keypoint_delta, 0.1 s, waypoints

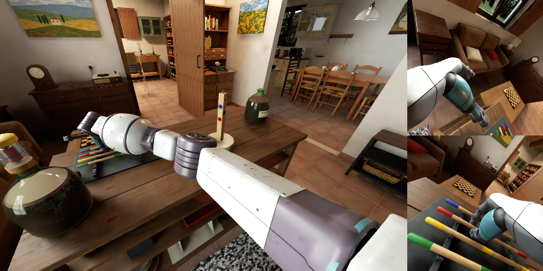R -523 485 622, -8 99 11, -49 -14 86, 7, tips 21 44 153, 34 71 155, 9 71 154. L -692 166 110, -2 51 86, 93 -31 20, 119, tips 21 14 152, 30 -130 154, 6 -130 154. Base. Camera 524, 0 55 84, 100 0 0

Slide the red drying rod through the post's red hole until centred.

R500480500497499506503501494t502514496i499492498m499493497 L500499500500500501501501500i500500500m500500500 B500501500
